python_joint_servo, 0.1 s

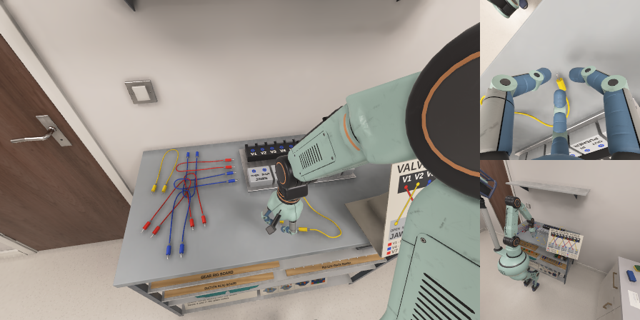R joints -8 12 132 -2 29 -12, 329 49 923, 0 0 -100, 93 37 0, 28, tips 0 -22 147, 19 11 146, -19 11 147. Torso joints 274. Base. Camera 52 202 1523, 67 -7 -74, -10 -99 0
arm.servo_j([-0.139, 0.203, 2.302, -0.032, 0.502, -0.210])
arm.gripper.move(0.028)
arm.move_thumb(0.000, -0.022, 0.147)
arm.move_index(0.019, 0.011, 0.146)
arm.move_middle(-0.019, 0.011, 0.147)
torso.move(0.274)
base.move(0.000, 0.000, 0.000)

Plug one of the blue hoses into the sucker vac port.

arm.servo_j([-0.282, 0.228, 2.277, -0.049, 0.511, -0.254])
arm.move_middle(-0.019, 0.011, 0.146)
